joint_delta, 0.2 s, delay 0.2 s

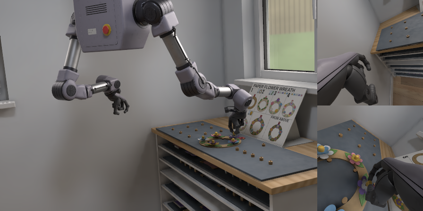R joints 15 13 66 44 -60 -60, 511 -304 40, 0 0 -100, 72 70 0, 1, tips 14 34 108, 22 56 109, 5 45 63, -12 43 56, -28 40 51. L joints -31 1 125 -5 -57 11, 306 290 148, 0 0 -100, -99 -14 0, 23, tips 15 -20 108, 23 -73 109, 5 -43 74, -11 -40 66, -27 -37 59. Torso joints 654. Base. Camera -1202 -1167 519, 78 61 -16, 61 -79 -7

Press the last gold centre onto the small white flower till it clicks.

R504499484503509490499t503511495i499489493m500500500r500500500l500500500 L500500500500500500499t500500500i500500500m500500500r500500499l500500500 B500500500
